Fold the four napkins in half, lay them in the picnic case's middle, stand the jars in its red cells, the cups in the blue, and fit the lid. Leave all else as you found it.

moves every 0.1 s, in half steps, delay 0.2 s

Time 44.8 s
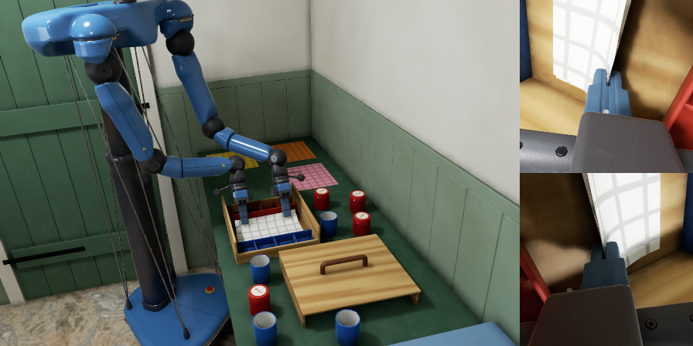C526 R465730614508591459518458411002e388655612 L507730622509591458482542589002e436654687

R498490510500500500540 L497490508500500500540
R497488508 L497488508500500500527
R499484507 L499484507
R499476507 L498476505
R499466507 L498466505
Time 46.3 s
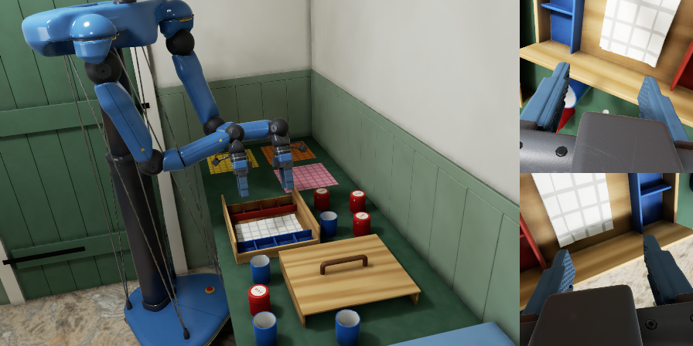C526 R468696611508593463518462409071e388655611 L510696619508593463482538591070e439653684

L498500501501500502500
R498500501500500500500 L498500501
hold
hold
hold
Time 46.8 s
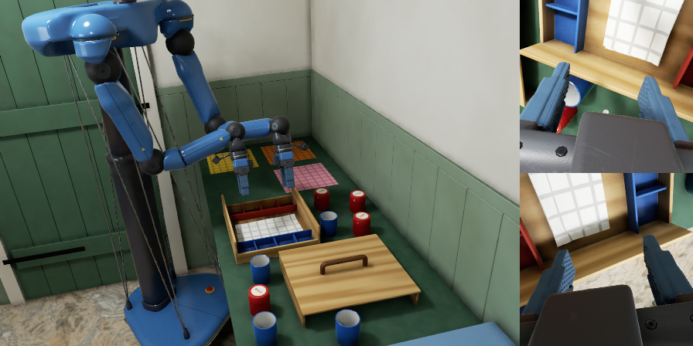C526 R468695611508593463519462409071e388655611 L510695619507593463481537591070e440652684

hold
R507496497501496502500 L504496500502496499500
R515492490503492501500 L508492498503492501500
R525488483505490502500 L514488498504490503500
R533484477506486504500 L521486497506486504500
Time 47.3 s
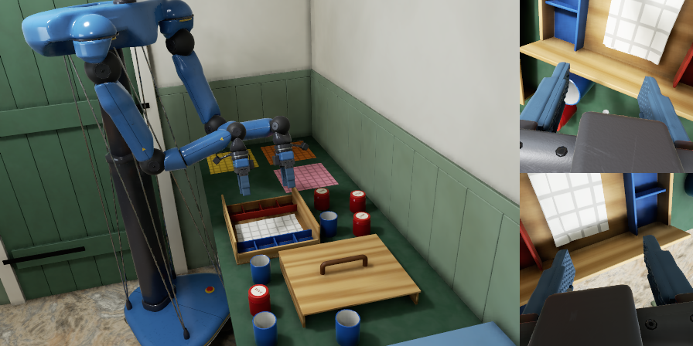C526 R470695610508593464521463409071e389655610 L511694619508593465479536591070e440652683

R543480473507480505500 L526482494507480505500
R550478470508478507500 L531476494508476507500
R558472463510474506500 L535472494511474508500
R564468458512470507500 L538470495512472507500
R568468456512468507500 L539468494512470507500
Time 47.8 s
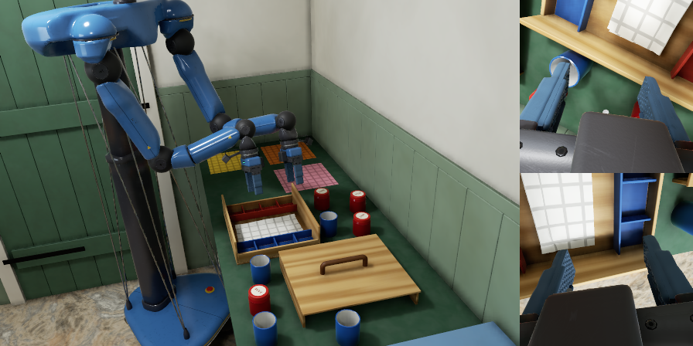C526 R480690603508596472537471412071e397653609 L517690618509596472462529588070e446649679

R568468456511468508500 L541468494512468507500
R566468457511470508500 L541468494511468508500
R566468457511470508500 L539468493511468508500
R566468457512468507500 L539468494513468509500
R564468458512470507500 L539468494512470507500
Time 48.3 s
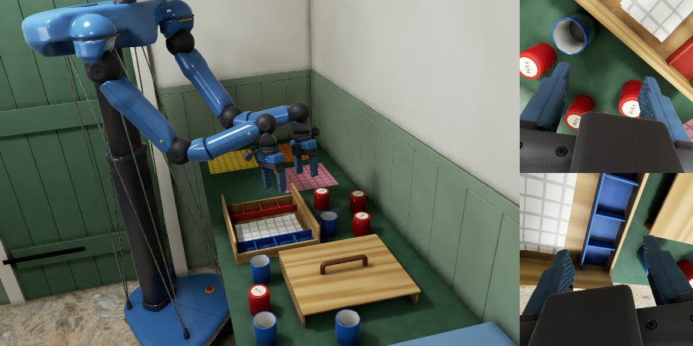C526 R501681590506599486566486427071e419641601 L530680616507599486433515573070e461637668

R559470461510472506500 L533470495510474506500
R550472465510476506500 L529474495510476506500
R540476472507480505500 L525478497507480505500
R534482479506484504500 L521482497506484504500
R525486483505488502500 L514486498505488502500
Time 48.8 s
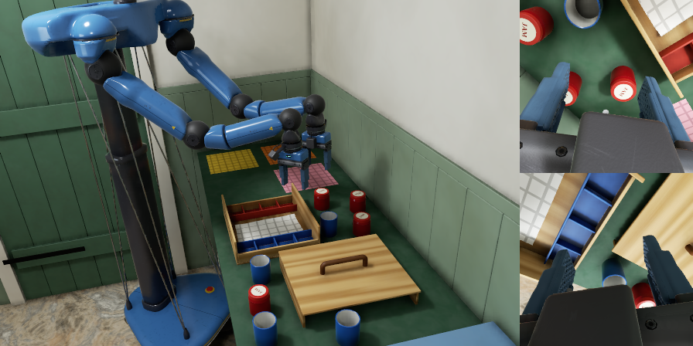C526 R516673579501600497583497445071e437623593 L539673614502600497417503555070e472623661

R518488487503492501500 L508490498503492501500
L502494499501496502500
hold
L500498500
hold
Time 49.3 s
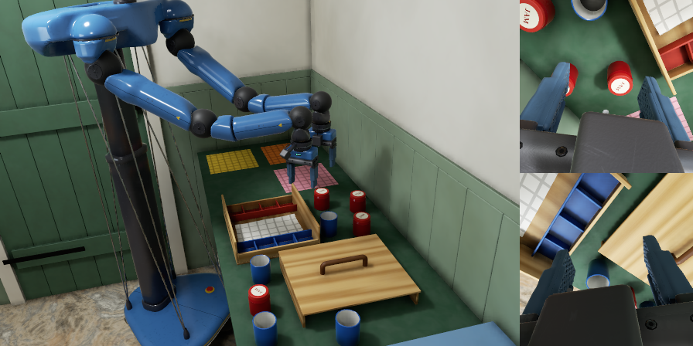C526 R520671577500600500587500450071e442616591 L541671614500600500413500550070e475618659

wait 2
B500500502
B500501510
B500501523
B499502535
R502498505 B499502546
